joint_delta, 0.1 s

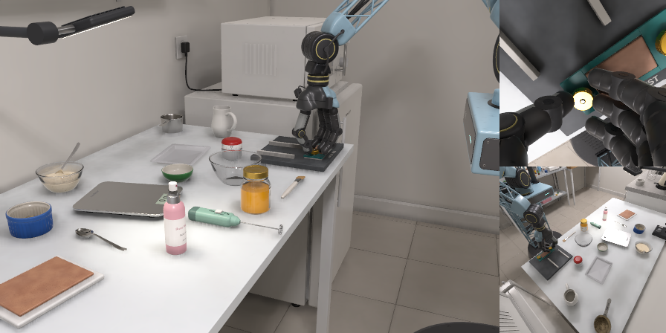R joints 69 54 57 123 111 -46 -13, 551 -216 56, 0 1 -100, -68 -73 -1, 19, tips 0 -22 176, 30 14 176, 0 21 178, -30 15 176. Torso joints 482. Camera 264 1147 492, 32 -89 -34, -94 -34 0

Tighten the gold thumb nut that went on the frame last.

R479476467499525527693485t500510497i500500500m500493498r500500500
